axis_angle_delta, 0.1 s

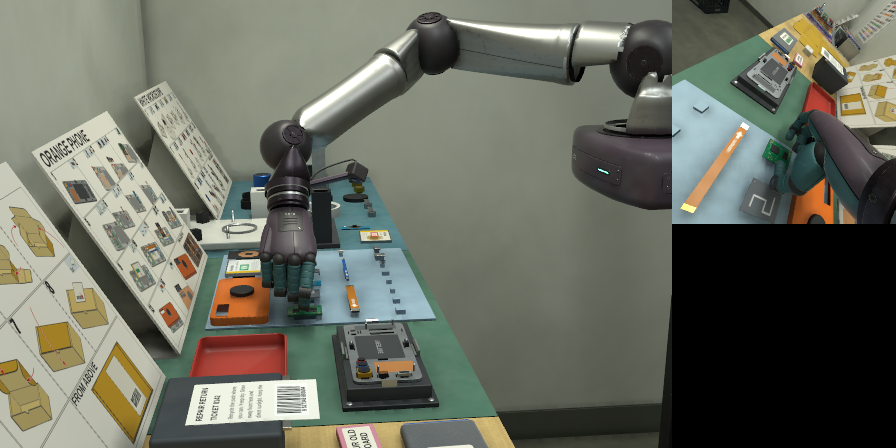R 585 124 20, -1 0 -100, 0 100 0, 21, tips 17 21 107, 17 72 108, 6 44 74, -10 40 66, -21 39 60. Base. Camera 589 1148 406, -5 -97 -25, -100 6 -2

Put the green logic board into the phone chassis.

position: 0.0 0.0 -0.3; rotation: 0.38 -0.92 -0.04 0.6; thumb: 0.0 0.0 0.0; index: 0.0 0.0 0.0; middle: 0.0 0.0 -0.1; ring: 0.0 0.0 0.0; little: -0.1 0.0 -0.1
